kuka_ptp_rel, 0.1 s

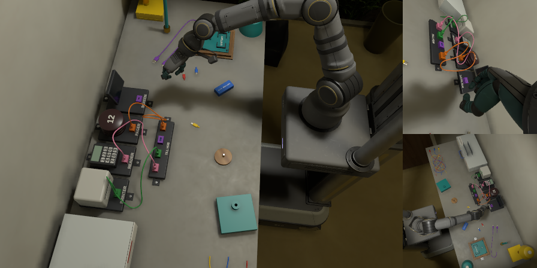R joints 44 32 41 96 8 29 -62, 572 -39 122, 11 -12 -99, 78 62 1, 6, tips 15 26 91, 15 53 92, 5 36 62. Torso joints 542. Base. Camera 437 622 1047, 2 -44 -90, -99 -12 4

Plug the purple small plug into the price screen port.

PTP_REL {A1 0.34, A2 2.02, A3 -1.51, A4 -2.87, A5 1.32, A6 1.67, A7 2.95}
GRIP(6.0)
